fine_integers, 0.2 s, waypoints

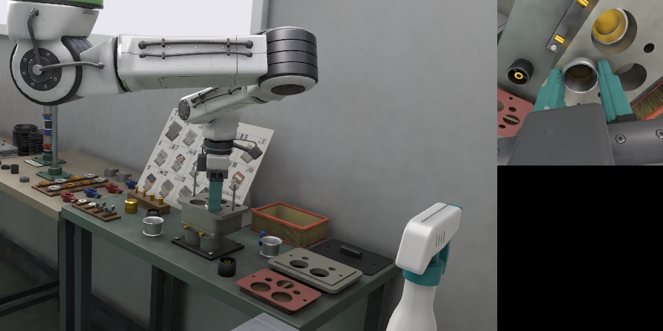R 728 6 924, 0 0 -100, 70 72 0, 39. Base. Camera -104 -782 1306, 75 62 -24, 65 -75 8
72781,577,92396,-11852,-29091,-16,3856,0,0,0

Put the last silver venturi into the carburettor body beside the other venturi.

72817,585,92324,-11854,-29094,-10,5356,-2,-1,1
